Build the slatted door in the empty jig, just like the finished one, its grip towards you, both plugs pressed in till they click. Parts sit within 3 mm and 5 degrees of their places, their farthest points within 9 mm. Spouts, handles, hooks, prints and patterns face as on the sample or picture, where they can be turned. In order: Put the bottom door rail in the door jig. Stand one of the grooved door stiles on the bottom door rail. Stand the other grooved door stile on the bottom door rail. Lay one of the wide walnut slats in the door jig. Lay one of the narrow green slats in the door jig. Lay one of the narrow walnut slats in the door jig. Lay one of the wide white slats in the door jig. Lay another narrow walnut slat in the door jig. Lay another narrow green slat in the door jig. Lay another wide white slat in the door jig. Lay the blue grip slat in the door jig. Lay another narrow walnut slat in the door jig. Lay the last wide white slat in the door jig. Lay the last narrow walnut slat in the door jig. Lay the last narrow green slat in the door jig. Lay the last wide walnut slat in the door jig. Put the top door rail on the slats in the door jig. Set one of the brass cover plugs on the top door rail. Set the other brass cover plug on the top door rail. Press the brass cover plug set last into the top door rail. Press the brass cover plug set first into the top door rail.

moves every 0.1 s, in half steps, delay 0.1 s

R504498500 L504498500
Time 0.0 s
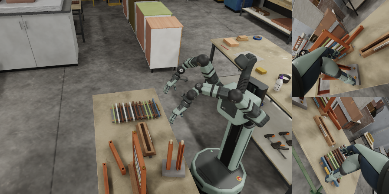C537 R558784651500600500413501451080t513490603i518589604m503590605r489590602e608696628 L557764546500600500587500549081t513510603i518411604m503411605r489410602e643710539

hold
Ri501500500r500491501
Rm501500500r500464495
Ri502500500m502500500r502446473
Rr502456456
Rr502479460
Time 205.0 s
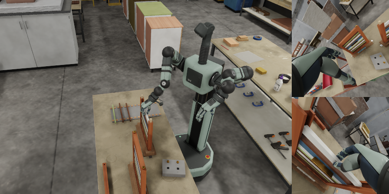C537 R505783577501600501403502475007t513528604i519549605m506548605r492536547e544681627 L585707489500600500592500538081t513510603i518411604m503411605r489410602e652673548

R500514504
Ri499495498m499494498
hold
hold
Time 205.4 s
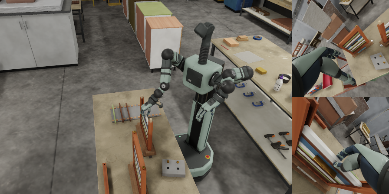C537 R505787577501600501403501475007t513528604i519549605m506548605r492536547e543684625 L585707489500600500592500538081t513510603i518411604m503411605r489410602e652673548

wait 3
Rt501506498i500497499m499497498
R500496502t500501500i500500501m500499500
R500494502t500499500i500501500m500501500
R500490504
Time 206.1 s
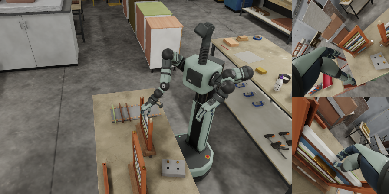C537 R505787577501600501403501475008t513528604i520549605m506549605r492536547e543684625 L585707489500600500592500538081t513510603i518411604m503411605r489410602e652673548

R499476506t500499500i500501500m500501500
R495464509i500502500m500501500
R474470521t500498500i500503500m500503500
R452486538500500502500m500504500r500499503
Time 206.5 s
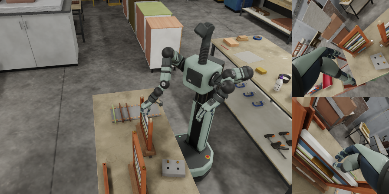C537 R505782577501600501403501475011t513526605i520551606m506550606r492536547e543680627 L585707489500600500592500538081t513510603i518411604m503411605r489410602e652673548

R432498553t500499500r500498505
R419504560500498502500r500498506
R415508565500498502500r500499505
R420510566500500504500
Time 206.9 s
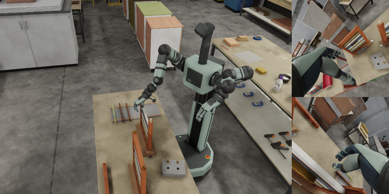C537 R493780585500600501403500475016t512525605i519553606m506554606r492534551e536679634 L585707489500600500592500538081t513510603i518411604m503411605r489410602e652673548

R422516568r500500502
R426526570500504502500
R434540573500508502500r500500501
R443550574500510502500
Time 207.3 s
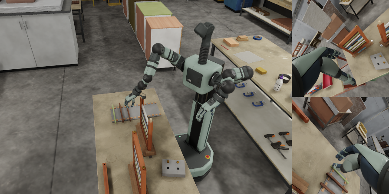C537 R473785601499600501403499476016t512525605i519553606m506554606r492534555e525682642 L585707490500600500592500538081t513510603i518411604m503411605r489410602e652673548

R455560574498510500500
R465564575498508500500
R480568579500506502500
R492570582
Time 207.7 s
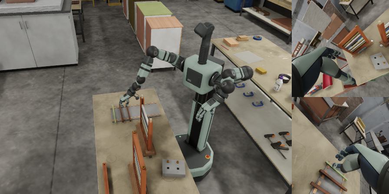C537 R462797616499600501402499482016t512525605i519553606m506554606r492534555e515690648 L585707489500600500592500538081t513510603i518411604m503411605r489410602e652673548

R506568578500498500500
R514568579500496500500
R518568578500494500500
R520570578500494500500
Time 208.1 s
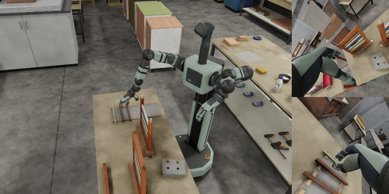C537 R462813633498600501402498482016t512525605i519553606m506554606r492534555e508699654 L585707490500600500592500538081t513510603i518411604m503411605r489410602e652673548

R520568578500496500500
R517564574500496502500e476558537
R514566563500496502500
R512564545500496500500
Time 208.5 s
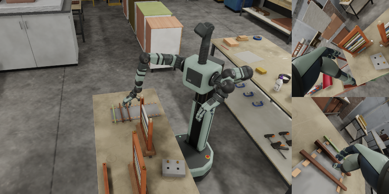C537 R466828650498600501402498478016t512525605i519553606m506554606r492534555e502711661 L585707490500600500592500538081t513510603i518411604m503411605r489410602e652673548

R507552525
R503540512
R502520502
R502504500
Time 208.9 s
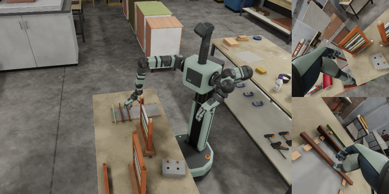C537 R467840656498600501403498477016t512525605i519553606m506554606r492534555e500723664 L585707490500600500592500538081t513510603i518411604m503411605r489410602e652673548

hold
hold
hold
hold
hold
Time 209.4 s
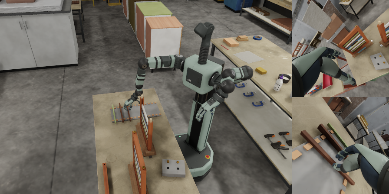C537 R467841656498600501403498477016t512525605i519553606m506554606r492534555e500723663 L585707490500600500592500538081t513510603i518411604m503411605r489410602e652673548

hold
hold
R502498500
R502498498
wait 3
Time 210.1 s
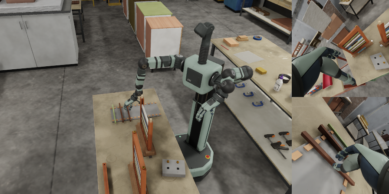C537 R467841656498600501403498477016t512525605i519553606m506554606r492534555e500723663 L585707490500600500592500538081t513510603i518411604m503411605r489410602e652673548

R502506502
R502514502
R500516502500500498500
R500516502
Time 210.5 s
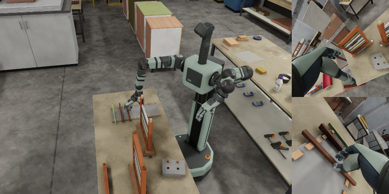C537 R468843656498600501403499477016t512525605i519553606m506554606r492534555e500725663 L585707490500600500592500538081t513510603i518411604m503411605r489410602e652673548

R502516502
R502514502
R502508502
R502502500
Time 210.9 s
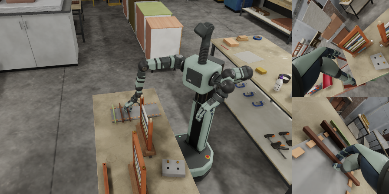C537 R467846656499600501403499477016t512525605i519553606m506554606r492534555e500728663 L585707490500600500592500538081t513510603i518411604m503411605r489410602e652673548

hold
Rt500502500i500498500m499497500
Rt500506500i500494500m499494500
hold
Rt500505500i500494500m500494500
